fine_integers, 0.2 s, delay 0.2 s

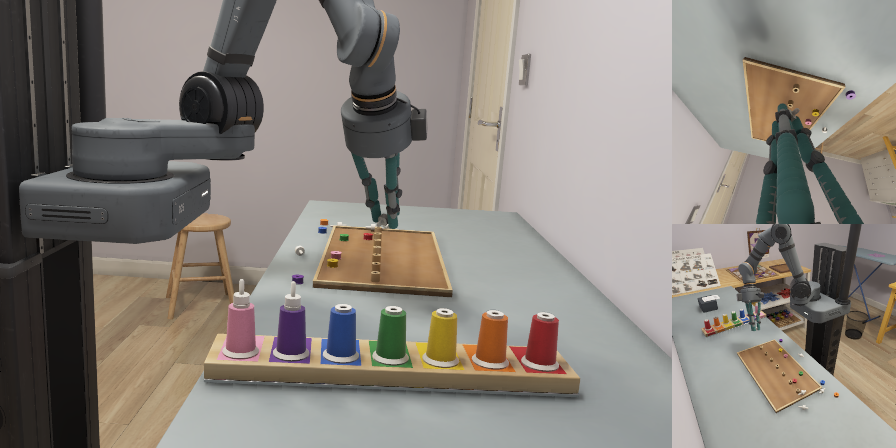R 466 79 131, 16 44 -88, -57 -69 -44, 21. Base. Camera 431 -924 335, -5 97 -22, 100 6 5
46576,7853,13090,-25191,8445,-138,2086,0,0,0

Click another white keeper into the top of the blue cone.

45200,-622,14179,-22682,6365,-414,1,1,-9,-1
